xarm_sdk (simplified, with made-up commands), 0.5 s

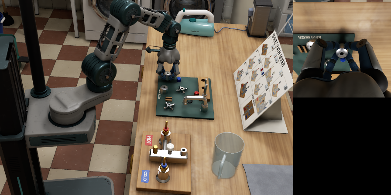R 534 271 47, 1 0 -100, 83 56 0, 31, tips 0 -25 157, 24 0 157, 0 26 157, -27 0 157. Base. Camera 187 -1316 1221, 12 77 -63, 99 -13 3
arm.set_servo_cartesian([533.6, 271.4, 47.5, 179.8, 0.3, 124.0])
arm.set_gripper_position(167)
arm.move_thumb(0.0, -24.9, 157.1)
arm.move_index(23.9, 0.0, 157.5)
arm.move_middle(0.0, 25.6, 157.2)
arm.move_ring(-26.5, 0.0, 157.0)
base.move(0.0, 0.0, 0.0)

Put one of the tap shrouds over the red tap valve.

arm.set_servo_cartesian([521.8, 209.9, 150.5, 164.9, 7.4, 123.0])
arm.set_gripper_position(86)
arm.move_thumb(0.0, -9.8, 150.1)
arm.move_index(0.9, 0.0, 145.4)
arm.move_middle(0.0, 2.6, 145.2)
arm.move_ring(-4.5, 0.0, 146.0)
